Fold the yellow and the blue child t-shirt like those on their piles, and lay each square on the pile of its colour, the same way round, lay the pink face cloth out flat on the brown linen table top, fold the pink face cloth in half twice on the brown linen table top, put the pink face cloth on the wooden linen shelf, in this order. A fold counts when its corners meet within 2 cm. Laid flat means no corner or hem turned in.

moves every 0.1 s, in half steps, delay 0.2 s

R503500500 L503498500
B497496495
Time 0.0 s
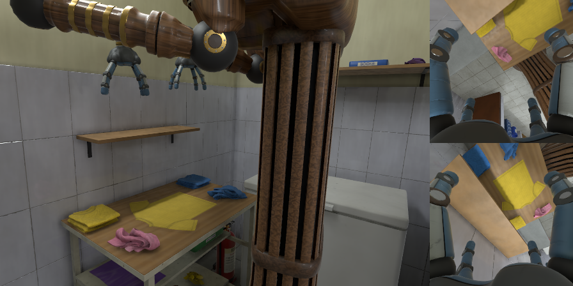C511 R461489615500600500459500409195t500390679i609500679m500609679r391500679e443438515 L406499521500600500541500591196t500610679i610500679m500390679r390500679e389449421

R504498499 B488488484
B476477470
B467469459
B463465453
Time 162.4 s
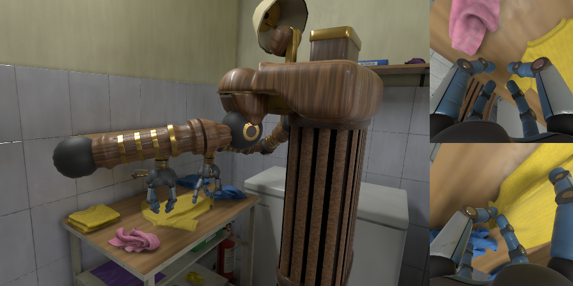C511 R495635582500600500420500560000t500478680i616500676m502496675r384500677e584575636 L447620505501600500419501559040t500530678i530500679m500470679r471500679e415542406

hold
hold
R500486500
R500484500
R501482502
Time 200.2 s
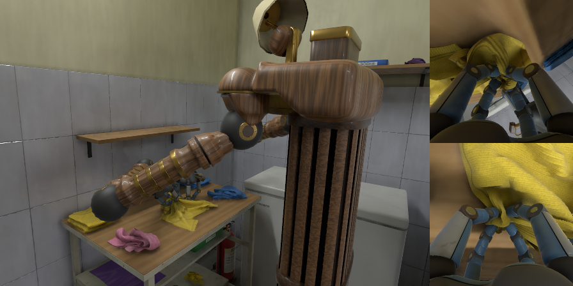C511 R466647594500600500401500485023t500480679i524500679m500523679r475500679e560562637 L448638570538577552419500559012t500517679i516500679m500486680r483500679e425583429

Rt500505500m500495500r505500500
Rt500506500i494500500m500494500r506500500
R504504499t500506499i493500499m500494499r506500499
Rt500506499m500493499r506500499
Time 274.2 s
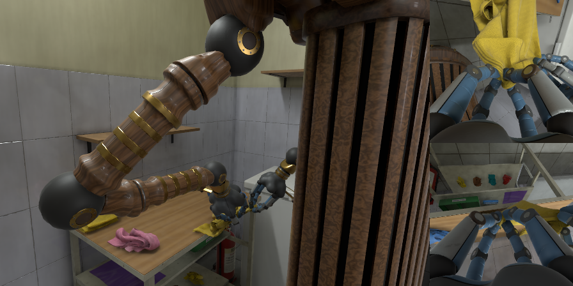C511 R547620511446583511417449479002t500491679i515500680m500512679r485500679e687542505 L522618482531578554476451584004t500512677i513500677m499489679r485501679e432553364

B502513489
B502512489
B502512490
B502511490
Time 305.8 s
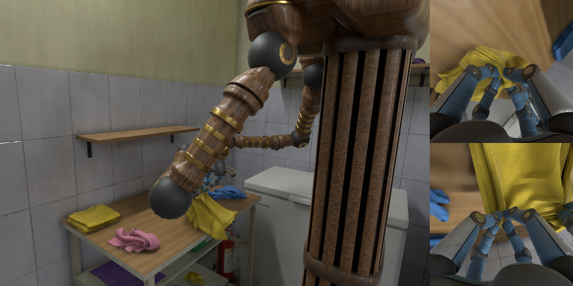C511 R488624577459591497412460475003t500491679i516501680m500513679r484501679e618556599 L471620544502585552422469554004t500513677i515501679m499490679r484501679e473566404

R461498528500506500500 L456496528498496501500
R462498530500504500500 L457496529
R461500531500504500500 L454498529501498502500
R460500529500504500500 L456498528501496502500
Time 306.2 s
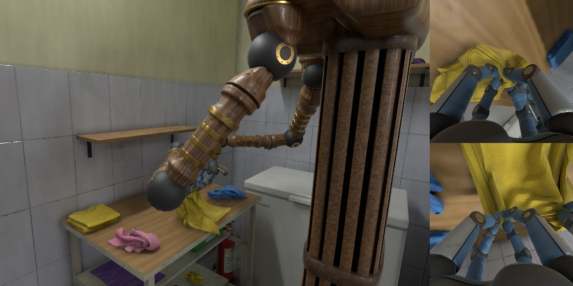C511 R479624584460592498411460479003t500491679i516501680m500513679r484501679e610555601 L461620551501586551421469553004t500513677i515501679m499490679r484501679e468563412

R461500528500504500500 L457496529498496501500
R462500530500504500500 L457496529
R462502530500506500500 L455496530500498503500
R462502530 L456496528
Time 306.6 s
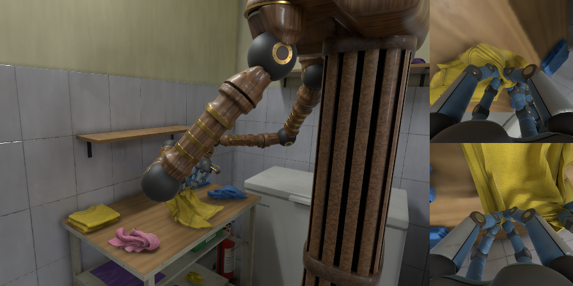C511 R470625590461592498410461482003t500491679i516501680m500513679r484501679e601554602 L452620559500586550420470552004t500513677i515501679m499490679r484501679e463560420

R461500531 L454496529501498502500
R456500532 L452496530
R455502533e445476511 L450498534
R455502536503502500500 L446498535501498502500
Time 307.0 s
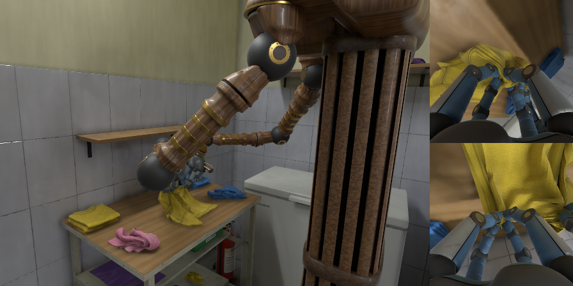C511 R461625597461592498409461484003t500491679i516501680m500513679r484501679e591551603 L442620566500587550419470551004t500513677i515501679m499490679r484501679e458555428

R455502536 L446498535
R458502534 L451498531
R464502529 L460498527
R470504524501500502500 L469500519
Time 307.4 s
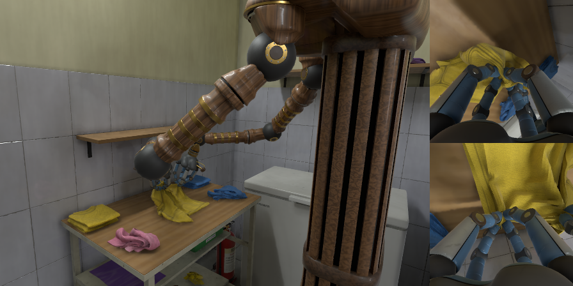C511 R450627605462592499409462485003t500491679i516501680m500513679r484501679e580547604 L430621574500587550419471551004t500513677i515501679m499490679r484501679e454550438

R480506516 L479502509
R490510510 L491508502
R500520503 L501522494
R507530499 L505538491
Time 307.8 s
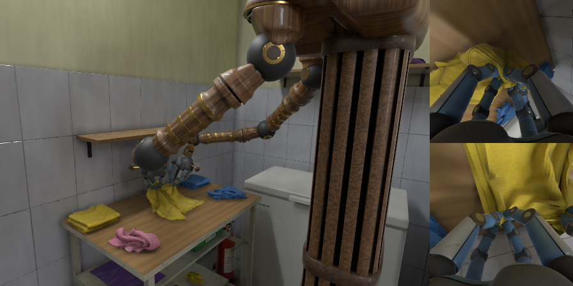C511 R444629609462592498409462485003t500491679i516501680m500513679r484501679e574545603 L424622578499587550419470550004t500513677i515501679m499490679r484501679e454548443

R511530494499500498500e489504493 L510542490500500500500
R511528494499500496500 L511538489499500498500
R510522497497498492500 L510532490496502495500
R509518495494498492500 L510524490494502492500
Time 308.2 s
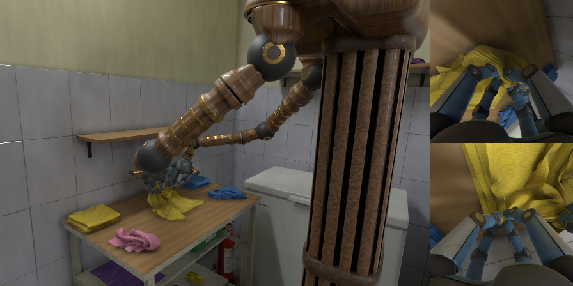C511 R445635609462593498409462485003t500491679i516501680m500513679r484501679e574547601 L426630577500587550419471551004t500513677i515501679m499490679r484501679e456551443

R508512497494500492500 L507518489492502493500
R508508497495500491500 L508516488492502493500
R508504497495498491500 L510514490494502492500
R506504498495498491500 L510510490494502492500
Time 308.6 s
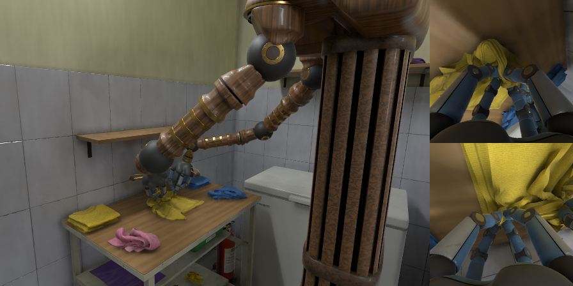C511 R447639607468594493407467486003t500491679i516501680m500513679r484501679e570546600 L428636575505589546418478553004t500513677i515501679m499490679r484501679e456550446

R505502496495498494500 L510508490495502494500
R505498496496498495500 L508506491495502494500
R504498499499500496500 L505502493
hold
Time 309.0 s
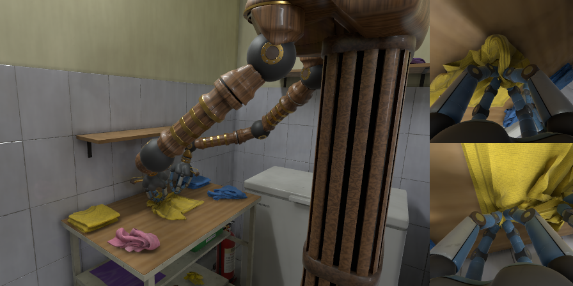C511 R448640607473596489405472485003t500491679i516501680m500513679r484501679e567545600 L430639574511590542418485555004t500513677i515501679m499490679r484501679e457550448

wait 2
Rt500504496i490499493m500492494r509499494 Lt500498498i493499495m501507495r508499494
Rt500484501i509499499m500511500r490499499 Lt500516502i512499500m501487500r490499499
Rt500462501i531499500m500527500r472499500 Lt500530502i533499501m501470501r471499500
Rt500458501i537500500m500534501r466500500 Lt500533502i539500502m501464502r464499501
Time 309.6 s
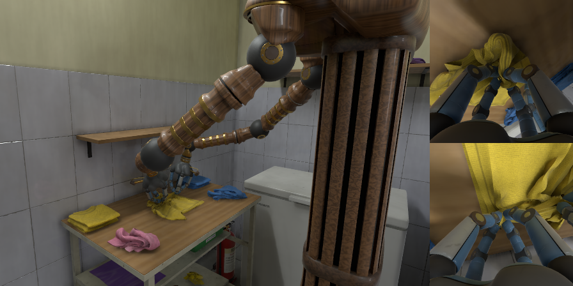C511 R448640607475596489405473486004t500490679i516501680m500513678r484501679e566544600 L431639573513590541418486555005t500514677i515500678m499489678r483501679e456549448

Rt500471499i532500500m500533501r469500501 Lt500522500i531500501m500468501r469500501
Rt500486498i517500499m500521500 Lt500515500m500478500r483500500
Rt500495499i506500500 L503498498500502500500
Lt500505500
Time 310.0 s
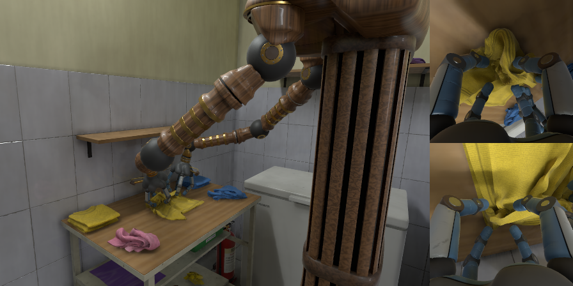C511 R448640607475596489405473486079t500449679i551500679m500547679r451500679e566544600 L430639573512590541418486555074t500548679i551500679m500454679r449500679e456549448

L502498499500500500500
hold
hold
hold
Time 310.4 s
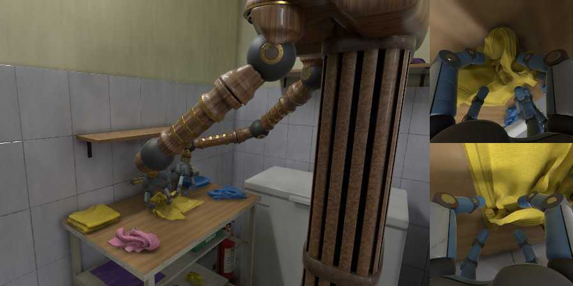C511 R448640607475596489405473486089t500445679i555500679m500554679r445500679e566544600 L431639573513590541418486556090t500554679i555500679m500445679r445500679e456549449

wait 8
R507482499 L502482493498500501500
R513466500 L503466488497500502500
R518456501502500499500e512484518 L503456485497500502500
R520452499 L504454482497500502500
R522452503503500498500 L503452478494500502500
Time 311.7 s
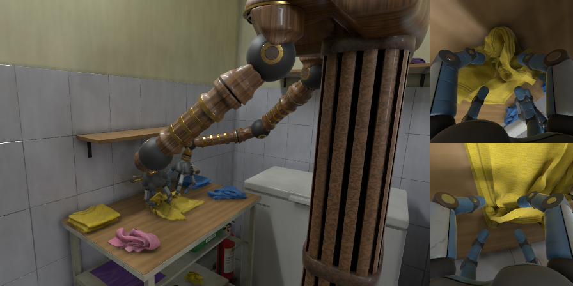C511 R449636607475596489405473486089t500445679i555500679m500554679r445500679e570543603 L431634572512591540418486556090t500554679i555500679m500445679r445500679e454548445

R525456503 L500454474494500502500
R531462504502502496500 L499460473494500502500
R537468504502506493500 L498468468491500502500
R539470505501508492500 L497472464490500503500
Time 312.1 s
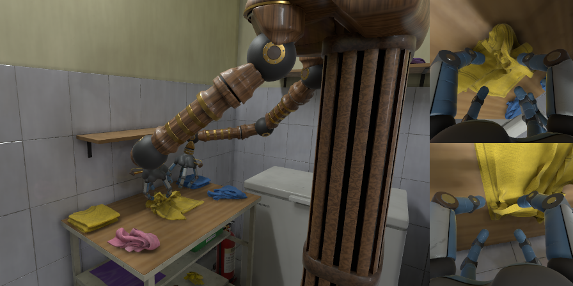C511 R455626608476597491404475486089t500445679i555500679m500554679r445500679e576541607 L430624567509593537418486556090t500554679i555500679m500445679r445500679e451546440

R543472506501508492500 L495472458487500503500
R546472507501508492500e518486516 L495474455487502503500
R552472507500508490500e522484518 L493476452487502503500
R557474511501508489500 L489478447484500502500
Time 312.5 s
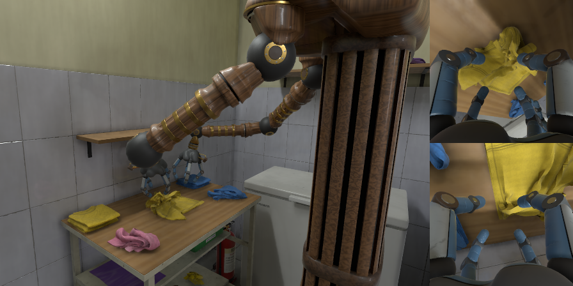C511 R464620610481598494402480491089t500445679i555500679m500554679r445500679e583539610 L429618559507595529418488557090t500554679i555500679m500445679r445500679e448542435

R559478510501508489500 L487478444484500502500
R561480510501508492500 L486480440487500503500
R564480513501510492500 L484482438487500503500
R567482513500510490500 L484486438487500503500
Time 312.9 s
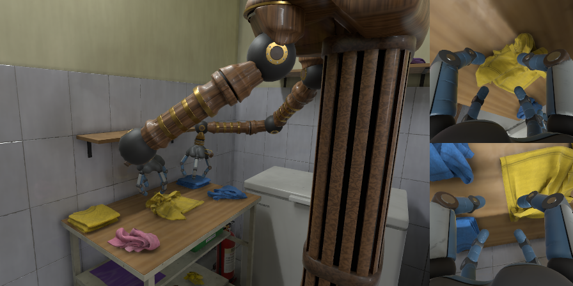C511 R476614612487599497401487497089t500445679i555500679m500554679r445500679e592538613 L427614547504598519419492558090t500554679i555500679m500445679r445500679e445539429

R567486513501508489500e534490511 L483488437486500501500
R567490513503506490500e536490510 L483490437486500501500
R564492513501506492500e536492507 L482492438488500502500
R561494513501506492500 L484494441490502503500
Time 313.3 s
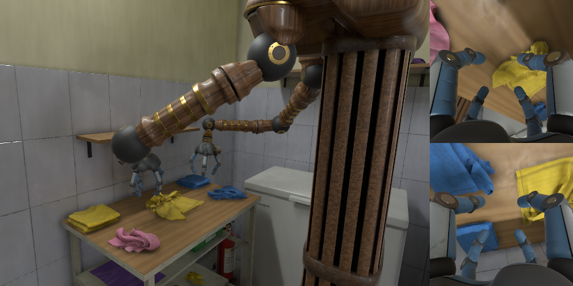C511 R491611616493600499400493504089t500445679i555500679m500554679r445500679e602538615 L423611533502599510419496558090t500554679i555500679m500445679r445500679e442536422

R558494512499506493500 L484496444490500503500
R551496510501506494500 L484496451491500502500
R545500508501504494500 L488498459493500501500
R527500505 L493498475
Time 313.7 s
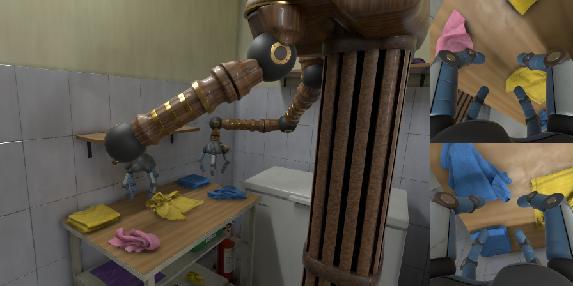C511 R504610619498600499400498509089t500445679i555500679m500554679r445500679e612537615 L419610520500600503419498558090t500554679i555500679m500445679r445500679e442534415

hold
L502500499
hold
hold
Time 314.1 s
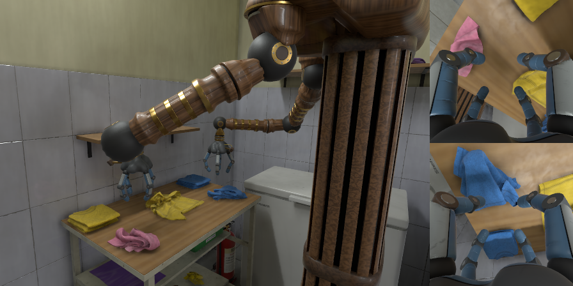C511 R509610620499600500400500510089t500445679i555500679m500554679r445500679e614537615 L418610516500600501419500559090t500554679i555500679m500445679r445500679e441533414

hold
L503498498
L503498498
hold
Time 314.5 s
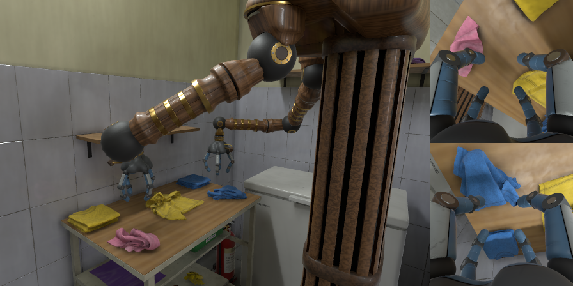C511 R509610620500600500400500510089t500445679i555500679m500554679r445500679e614537615 L418610516500600500419500558090t500554679i555500679m500445679r445500679e441533414

hold
R490500485t500505500i494500500m500495500r506500500 L499498496t500493500i494500500m500506500r506500500
R479500471500498500500t500511500i488500500m500489500r512500500 L496498495t500488500i488500500m500512500r512500500
R470502462500494500500t500512500i487500500m500488500r513500500 L494498492t500487500i487500500m500513500r512500500
R466502460502494499500t500512500i487500500m500488500r513500500 L493498491t500487500i487500500m500513500r513500500
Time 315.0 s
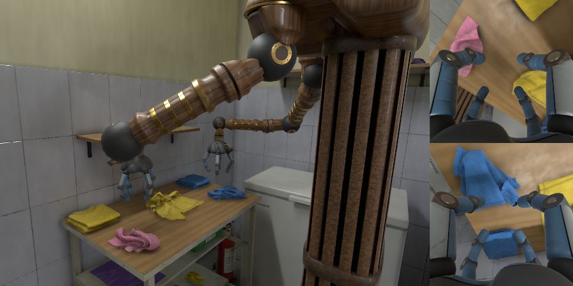C511 R507611618500600499400500510085t500448679i552500679m500552679r448500679e611538615 L418610516500600500419500559084t500551679i553500679m500448679r447500679e441533414

R465504456502494499500t500512500i489500500m500488500r512500500e456500499 L493498491t500494500i488500500m500512500r512500500
R462506451501494502500t500502499i495500498m500496499r505500498e455500498 L493496491t500494500i494500500m500506500r506500500
R457508449501494502500t500505498i490500496m500491497r509500496 L493496491i495500500m500505500r505500500
R456508448500492500500t500502500i497500500m500497500r502500500 L491496489t500495498i495500498m500505498r504500498
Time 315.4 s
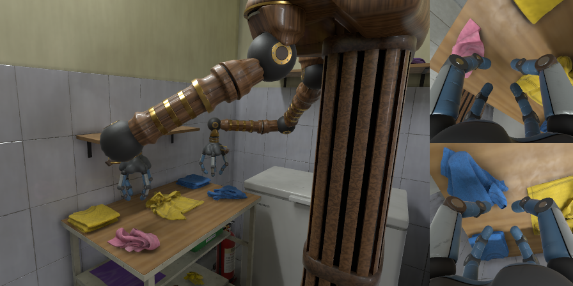C511 R499612609500600500400500505055t500463679i537500679m500538679r463500679e603539614 L416610514500600500419500559055t500537679i537500679m500463679r463500679e441533412

R454510445498492501500t500503500i498500500m500497500r503500500 L491498489t500499500i498500500m500502500r502500500
R451512444498492501500t500504499i496500499m500496499r505500499 L490498490i499500500r501500500
R450514443501492502500t500500501i501500501m500500501r499500501e436504487 L490496490
R450514443501492502500t500501500i499500500m500499500r501500500e435500485 L490496490
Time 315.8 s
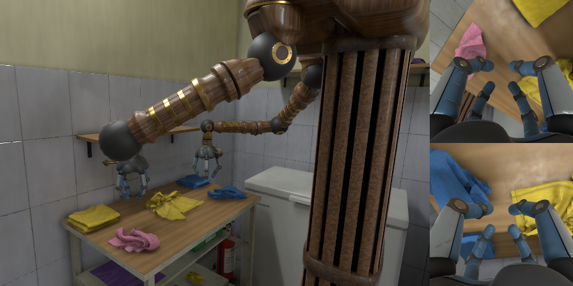C511 R489614598500600500400500500048t500466678i533500678m500534678r467500678e591541611 L414610512500600500419500559047t500533679i533500679m500467679r466500679e441532411

R448514441500490500500t500503500i496500499m500496499r504500499 L490496490
R447514440500490500500t500500501i502500501m500501501r498500501 L490496490
R447516440501492502500t500499501 L490496487497500500500
R447518443500492503500 L490494487
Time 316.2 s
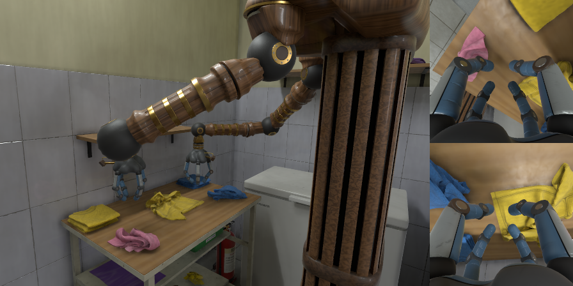C511 R477618585501600500400501493043t500468678i530500677m500531677r470500677e577541607 L411609510500600500419500559049t500534679i534500679m500466679r466500679e441531410

R447520443500490503500e434498471 L490494490500500500500
R447518443501492502500e430494469 L490496490
R443516441501496502500e429498462 L490496490
R440518440e428498455 L490494490
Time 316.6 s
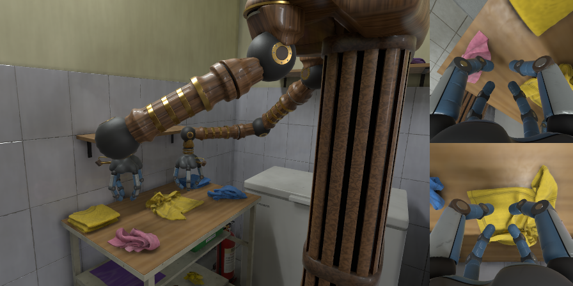C511 R465622572501600500401501486047t500466679i533500679m500533679r467500679e562541600 L408609508500600499419501559049t500534679i534500679m500466679r466500679e440530409

R440520440e429496452 L491494492
R441520442 L492496493
R446520448 L494496492
R455522456 L492496493
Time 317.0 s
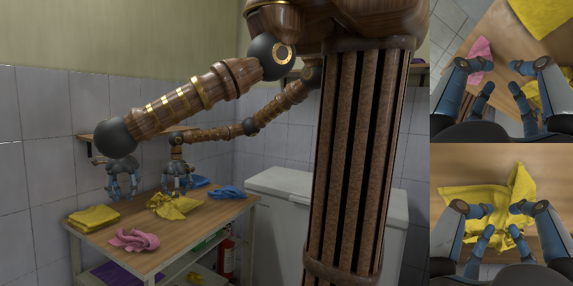C511 R451627559501600500401501485048t500466679i534500679m500534679r467500679e547541590 L405608506500600500419501558049t500534679i534500679m500466679r466500679e440529408

R467526468 L493496495
R479528476 L493496495
R489532486 L493498495
R495540491 L493498495
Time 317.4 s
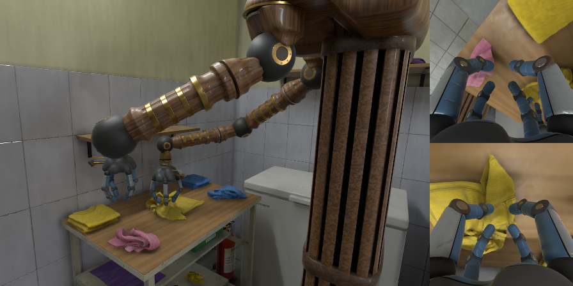C511 R441633550501600501401501485048t500466679i534500679m500534679r467500679e538541580 L403608505501600500419501559049t500534679i534500679m500466679r466500679e440529407

R499544496e487506477 L495498497
R500540497 L496496498
R501522502 L499496498
hold
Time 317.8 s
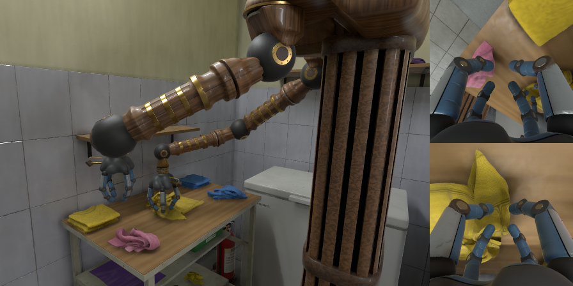C511 R440642548501600501401501485048t500466679i534500679m500534679r467500679e536543576 L401608504500600500419501558049t500534679i534500679m500466679r466500679e439528407

hold
hold
hold
hold
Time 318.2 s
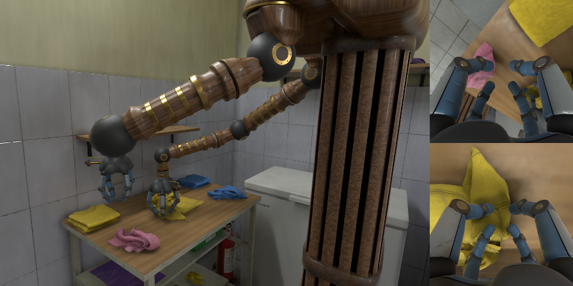C511 R439644548500600501401500485048t500466679i534500679m500534679r467500679e536543576 L401608503500600500419501559049t500534679i534500679m500466679r466500679e439528407

L504498502
hold
L504498502
hold
hold
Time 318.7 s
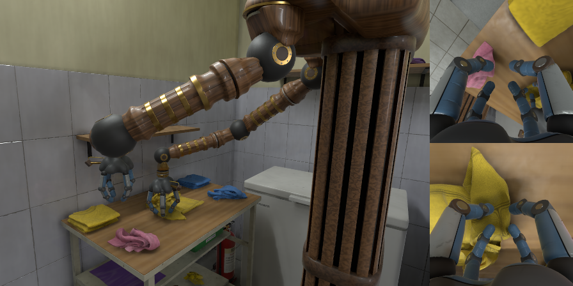C511 R439644548500600501401500485048t500466679i534500679m500534679r467500679e536543576 L401608504500600500419501559049t500534679i534500679m500466679r466500679e439528407

hold
R503502500
R503504500 L503498500
R503504500
R503504500
R503504500
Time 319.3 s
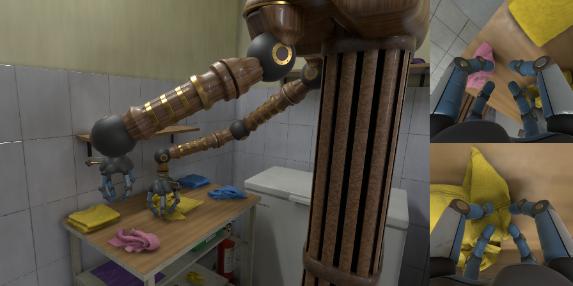C511 R439645548500600501401500485048t500466679i534500679m500534679r467500679e536543575 L401608504500600500419501559049t500534679i534500679m500466679r466500679e439528407

hold
R503500500
hold
hold
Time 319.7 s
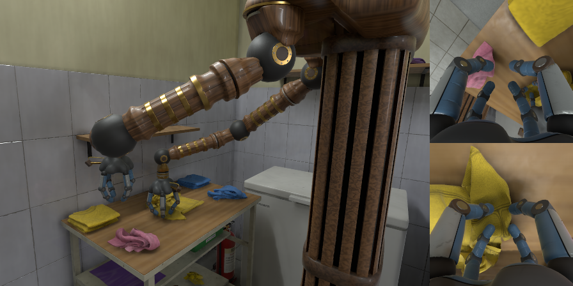C511 R439646548500600501401500485048t500466679i534500679m500534679r467500679e536544575 L401608504500600500419501559049t500534679i534500679m500466679r466500679e439528407

R504500499
hold
R503500500
hold
hold
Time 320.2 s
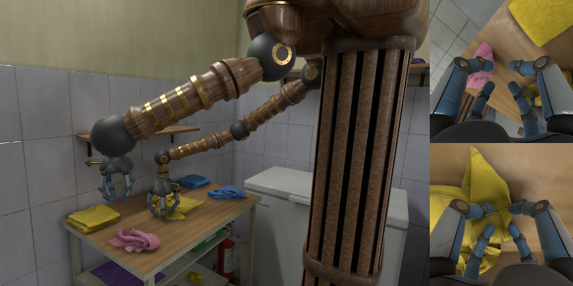C511 R439646548500600501401500485048t500466679i534500679m500534679r467500679e536544575 L401608504500600500419501559049t500534679i534500679m500466679r466500679e439528407

hold
R503500500t500505500i495500500m500495500r505500500
hold
Rt500505500i495500500m500494500r505500500
Rt500505500i495500500m500494500r505500500
R503500500t500505500i495500500m500494500r505500500
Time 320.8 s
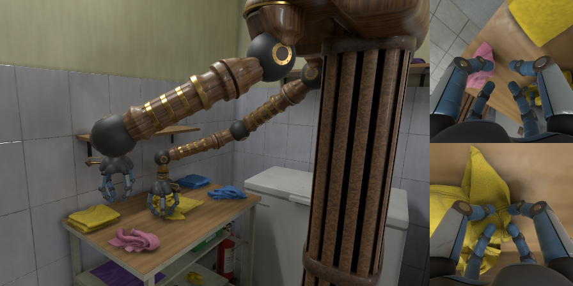C511 R439647548500600501401500485038t500471679i529500679m500529679r471500679e536544574 L401608504500600500419501559049t500534679i534500679m500466679r466500679e439528407

Rt500505500i495500500m500494500r505500500
R504500499t500505500i494500500m500494500r506500500
Rt500505500i494500500m500494500r506500500
R504500502t500505500i494500500m500494500r506500500
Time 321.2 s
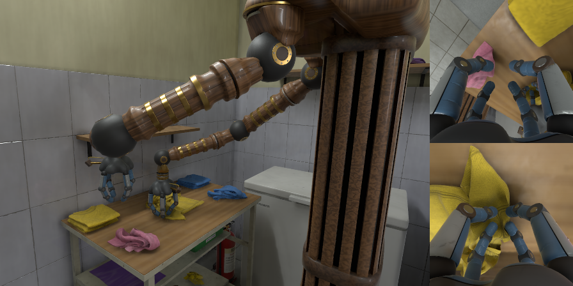C511 R439647548500600501401500485026t500477679i524500679m500523679r476500679e536544574 L401608504500600500419501559049t500534679i534500679m500466679r466500679e439528407

Rt500506499i494500499m500494499r506500499
R503500500t500506499i494500499m500493499r506500499
Rt500505500i494500500m500494500r506500500
R504500499t500504500i495500500m500494500r505500500
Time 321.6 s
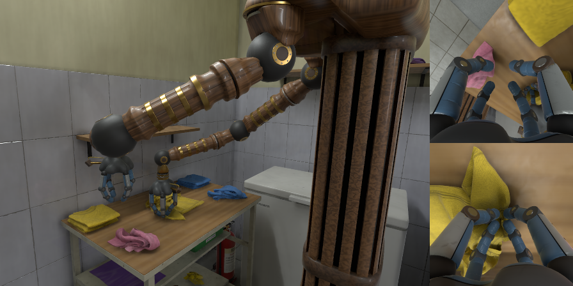C511 R439647548500600501401500485013t500484679i517500679m500516679r483500679e536544574 L401608504500600500419501559049t500534679i534500679m500466679r466500679e439528407

Rt500504500i495500500m500494499r505500500
Rt500505500i493500499m500492499r507500499
R503502500t500505500i493500499m500491500r507500499
Rt500506499i496500498m500497498r503500498
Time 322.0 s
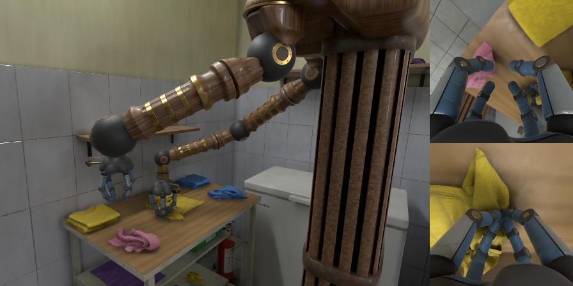C511 R439647548500600501401500485006t500488679i514500681m500513681r486500680e536544574 L401608504500600500419501559049t500534679i534500679m500466679r466500679e439528407

Rt500507499
R506504501t500508499
Rt500507500
Rt500505497i491501496m500489495r509501496
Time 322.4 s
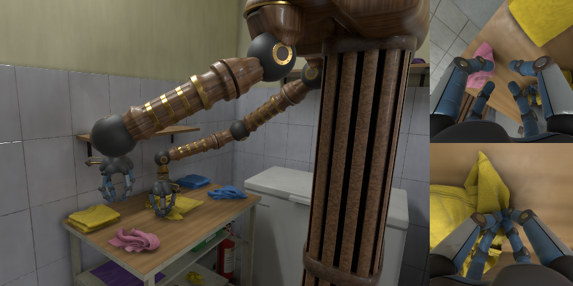C511 R439647548500600501401500485001t500493680i514499680m500513681r486499680e536544574 L401608504500600500419501559049t500534679i534500679m500466679r466500679e439528407

R503500500t500507494i486501493m500483492r513500493
Rt500508493i484500492m500481491r516500492
hold
Rt500508495
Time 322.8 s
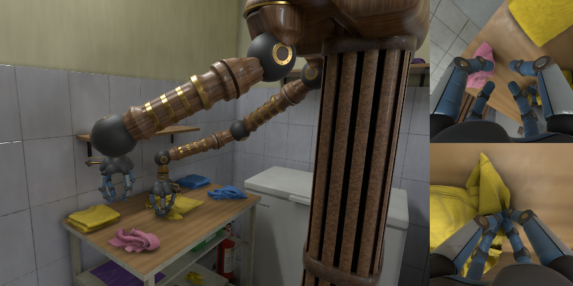C511 R439647548500600501401500485000t500494679i514498681m500512681r486499680e536544574 L401608504500600500419501559049t500534679i534500679m500466679r466500679e439528407

R506502501
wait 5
Rr515502492
R504500499
hold
R503502500
hold
hold
hold
